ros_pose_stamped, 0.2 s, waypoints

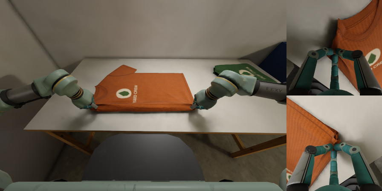R 432 -298 841, 27 0 -96, -96 1 -27, 3, tips 0 -11 144, 8 3 143, -9 3 143. L 435 291 841, 27 0 -96, 96 0 27, 3, tips 0 11 144, 8 -4 143, -9 -3 143. Base. Head 0 48. Camera 104 0 1299, 67 0 -74, 0 -100 0
right_pose: {position: {x: 0.4316, y: -0.2976, z: 0.8410}, orientation: {x: -0.698, y: 0.703, z: -0.096, w: 0.098}}
right_gripper: {position: 0.0032}
right_thumb: {thumb_x: 0.0000, thumb_y: -0.0114, thumb_z: 0.1438}
right_index: {index_x: 0.0075, index_y: 0.0029, index_z: 0.1429}
right_middle: {middle_x: -0.0088, middle_y: 0.0033, middle_z: 0.1434}
left_pose: {position: {x: 0.4347, y: 0.2911, z: 0.8410}, orientation: {x: 0.701, y: 0.700, z: 0.095, w: 0.097}}
left_gripper: {position: 0.0030}
left_thumb: {thumb_x: 0.0000, thumb_y: 0.0106, thumb_z: 0.1437}
left_index: {index_x: 0.0080, index_y: -0.0040, index_z: 0.1430}
left_middle: {middle_x: -0.0085, middle_y: -0.0028, middle_z: 0.1427}
base: {forward: 0.0000, left: 0.0000, turn_left: 0.000}
head: {pan: 0.001, tilt: 0.836}

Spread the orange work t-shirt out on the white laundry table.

right_pose: {position: {x: 0.3999, y: -0.2976, z: 0.8296}, orientation: {x: -0.699, y: 0.704, z: -0.086, w: 0.089}}
right_gripper: {position: 0.0088}
right_thumb: {thumb_x: 0.0000, thumb_y: 0.0047, thumb_z: 0.1342}
right_index: {index_x: -0.0136, index_y: -0.0077, index_z: 0.1274}
right_middle: {middle_x: 0.0140, middle_y: -0.0083, middle_z: 0.1271}
left_pose: {position: {x: 0.4038, y: 0.2910, z: 0.8296}, orientation: {x: 0.702, y: 0.701, z: 0.086, w: 0.087}}
left_gripper: {position: 0.0081}
left_thumb: {thumb_x: 0.0000, thumb_y: -0.0061, thumb_z: 0.1335}
left_index: {index_x: -0.0138, index_y: 0.0080, index_z: 0.1269}
left_middle: {middle_x: 0.0122, middle_y: 0.0067, middle_z: 0.1284}
base: {forward: -0.0003, left: -0.0002, turn_left: 0.000}
head: {pan: -0.001, tilt: 0.836}
